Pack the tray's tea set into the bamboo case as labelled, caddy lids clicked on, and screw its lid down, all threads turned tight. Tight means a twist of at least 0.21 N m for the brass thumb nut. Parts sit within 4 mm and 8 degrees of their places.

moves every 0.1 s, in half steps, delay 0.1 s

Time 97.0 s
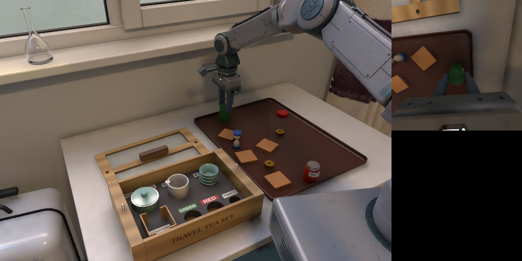C533 R528634492501600501456500590039e573540425

R500502500500500500510
R500500500
R500492500
R500484500
R500480500
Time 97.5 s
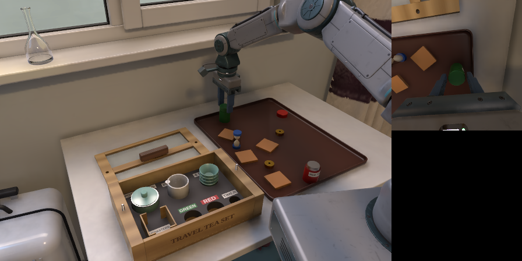C533 R528634492501600501456500590049e574540425

R500482500
hold
R500496500499500502500
R500500500499500502469
hold
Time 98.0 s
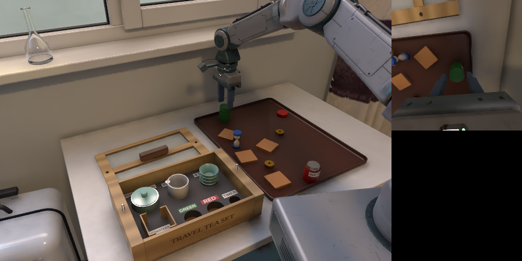C533 R528631492500600501456500590049e574538424

hold
hold
hold
R502506501
R502512501
R500518500
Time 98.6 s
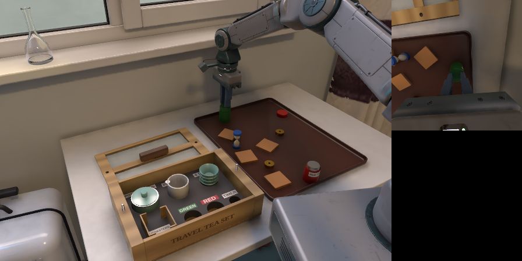C533 R528631492500600500456499590018e574538425

R500520500
R500526500
R500530500
hold
hold
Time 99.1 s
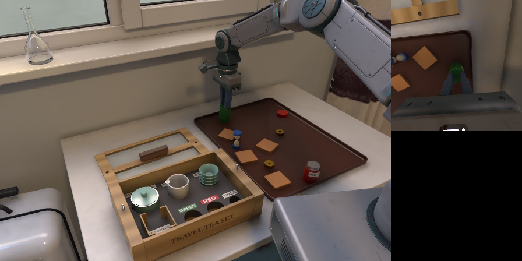C533 R528632492499600501456499590018e574540425

R500520500
R500508500498500499536
R500494500
R500482500
R500478500
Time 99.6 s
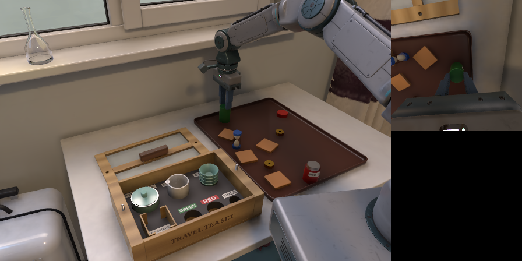C533 R528632492500600500456500590047e574539425

R501484498
R500494500
R500496500
hold
hold
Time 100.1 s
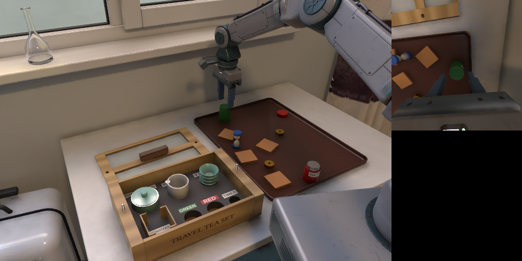C533 R528629492500600500456500590054e574537424

hold
R500512500
R500526500
R500532500
R500526500
R500516500
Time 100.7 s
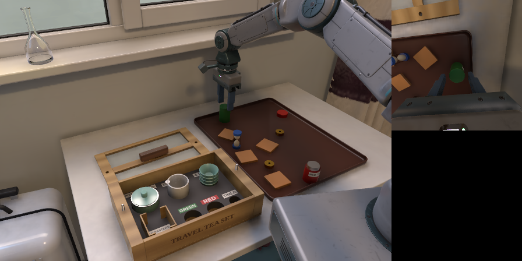C533 R528633492500600500456500590054e574540425

hold
hold
R500498500500500500477
hold
hold
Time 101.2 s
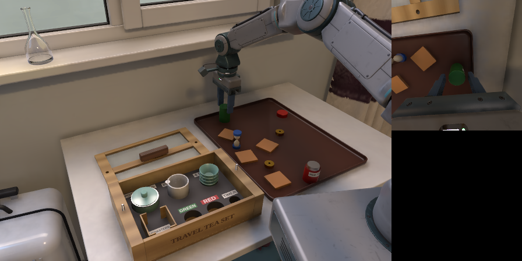C533 R528635492500600500456500590042e573541425

hold
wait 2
R500488500500500500490
R501470498
R498446493
R496430481
